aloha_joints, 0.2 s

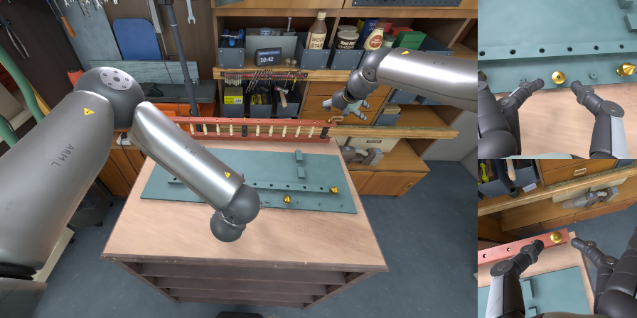R joints 104 32 -121 63 -47 -6 -135, 823 -340 188, 60 -12 -79, -18 -98 1, 40, tips 0 -29 145, 23 102 129, 0 28 147, -23 100 131. L joints 97 3 -124 122 -73 -54 -67, 487 5 66, 69 -12 -71, -18 -98 0, 39, tips 0 29 145, 23 -103 129, 0 -28 147, -23 -103 129. Torso joints 882. Base. Head 3 48. Camera 135 0 647, 67 4 -74, 5 -100 0
[1.694, 0.050, -2.170, 2.126, -1.273, -0.940, -1.177, 0.31, 0.000, 0.029, 0.145, 0.023, -0.103, 0.129, 0.000, -0.028, 0.147, -0.023, -0.103, 0.129, 1.823, 0.556, -2.116, 1.107, -0.822, -0.108, -2.351, 0.32, 0.000, -0.029, 0.145, 0.023, 0.102, 0.129, 0.000, 0.028, 0.147, -0.023, 0.100, 0.131, 0.882, 0.000, 0.000, 0.000, 0.050, 0.832]

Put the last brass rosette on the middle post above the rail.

[1.638, 0.061, -2.178, 2.071, -1.219, -0.978, -1.264, 0.31, 0.000, 0.029, 0.145, 0.023, -0.103, 0.129, 0.000, -0.028, 0.147, -0.023, -0.103, 0.129, 1.825, 0.553, -2.116, 1.107, -0.826, -0.107, -2.350, 0.32, 0.000, -0.030, 0.145, 0.023, 0.102, 0.130, 0.000, 0.029, 0.147, -0.023, 0.103, 0.129, 0.883, 0.000, 0.000, 0.000, 0.050, 0.832]
